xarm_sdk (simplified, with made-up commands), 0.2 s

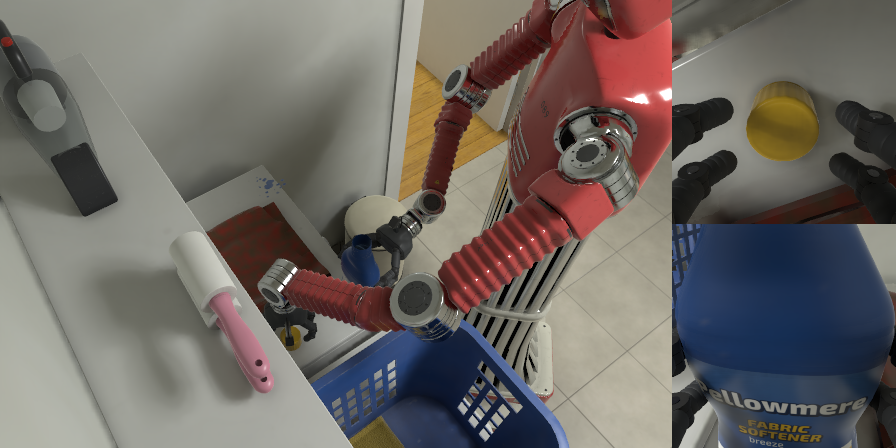R 400 218 980, 58 80 -18, 81 -59 0, 98, tips 18 -58 147, 18 56 147, -18 53 147, -18 -53 147. L 545 361 900, -1 0 -100, 95 32 -1, 60, tips 18 38 147, 18 -38 147, -18 -38 147, -18 38 147. Camera 324 933 2184, 11 -57 -81, -98 -18 -1
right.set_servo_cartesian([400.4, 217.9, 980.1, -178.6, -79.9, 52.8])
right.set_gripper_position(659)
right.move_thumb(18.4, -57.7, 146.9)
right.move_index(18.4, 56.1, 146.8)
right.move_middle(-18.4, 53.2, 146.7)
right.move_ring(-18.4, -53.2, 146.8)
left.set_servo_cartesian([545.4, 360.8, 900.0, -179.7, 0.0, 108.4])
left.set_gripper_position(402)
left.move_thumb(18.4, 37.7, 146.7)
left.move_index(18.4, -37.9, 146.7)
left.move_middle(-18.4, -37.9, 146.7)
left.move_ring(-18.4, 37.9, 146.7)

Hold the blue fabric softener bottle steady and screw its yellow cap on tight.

right.set_servo_cartesian([400.6, 218.4, 980.2, -178.8, -79.9, 52.9])
right.set_gripper_position(561)
right.move_thumb(18.4, -25.8, 145.0)
right.move_index(18.4, 8.1, 139.8)
right.move_middle(-18.4, 7.1, 138.8)
right.move_ring(-18.4, -7.2, 138.8)
left.set_servo_cartesian([544.5, 361.3, 878.0, -179.8, 0.0, 108.3])
left.set_gripper_position(352)
left.move_thumb(18.4, 32.0, 145.7)
left.move_index(18.4, -29.3, 145.2)
left.move_middle(-18.4, -29.3, 145.2)
left.move_ring(-18.4, 29.3, 145.2)
